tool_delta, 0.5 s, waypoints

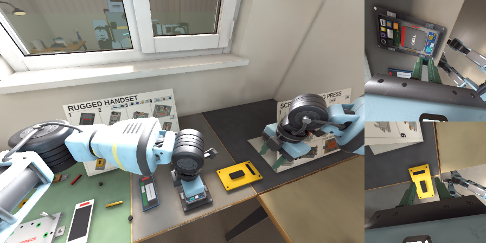R 307 401 258, 0 100 0, 30 0 -95, 48. L 15 445 174, 0 100 0, 32 -1 -95, 15. Base. Head -3 41. Camera 536, 0 66 75, 100 0 0

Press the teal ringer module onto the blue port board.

R500500499500499500500 L516508539500501500485 B500500500
